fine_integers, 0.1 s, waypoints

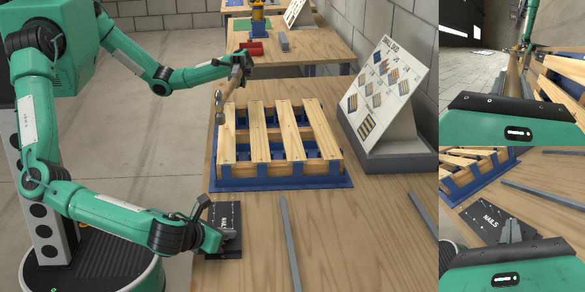R 608 -583 31, 63 62 -47, 71 -71 1, 1. L 634 -68 258, -14 -99 0, 0 0 -100, 32. Base. Camera 647 -1528 749, -5 89 -45, 100 2 -6
60773,-58255,3092,-22217,-9218,-13346,132,63413,-6802,25832,-1547,-21509,21426,3202,0,0,0

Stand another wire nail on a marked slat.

60773,-58265,3720,-22091,-9265,-13380,247,63393,-6799,25980,-1514,-21208,21695,0,-14,11,2
